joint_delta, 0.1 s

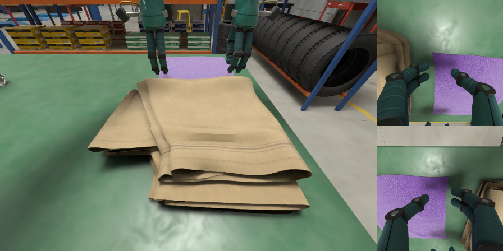R joints 100 29 -105 44 -64 69 27, 624 -127 885, 4 3 -100, -100 -6 -4, 42, tips 0 -30 146, 12 29 146, -12 29 146. L joints 98 24 -97 42 -71 72 38, 616 77 884, 4 -3 -100, 100 3 4, 41, tips 0 30 145, 12 -28 146, -12 -29 146. Torso joints 479. Base. Head 0 43. Camera 191 0 1039, 73 0 -68, 0 -100 0

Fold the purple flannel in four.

R489496498499495487502501t500500500i500500500m500500500 L489491498489496490497501t500500500i500500500m500500500
